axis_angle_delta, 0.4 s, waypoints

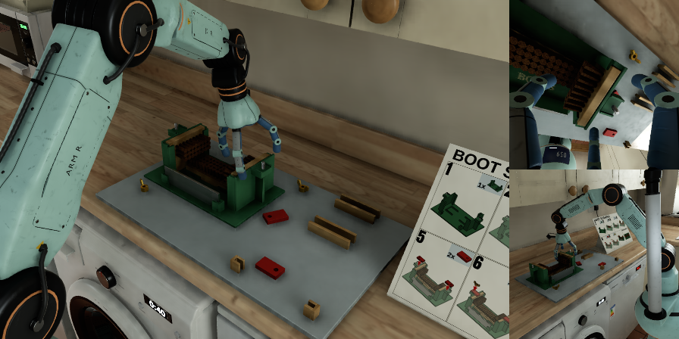R 561 100 124, 11 -18 -98, 0 -98 18, 122, tips 0 -69 147, 59 34 147, -60 35 147. Base. Camera -124 -482 658, 65 54 -53, 64 -77 2

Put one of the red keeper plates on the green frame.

position: -0.1 -1.9 2.8; rotation: 0.42 -0.70 -0.58 18.3; gripper: 9.2; thumb: 0.0 1.1 0.0; index: -1.6 -1.0 0.0; middle: 1.6 -0.9 0.0
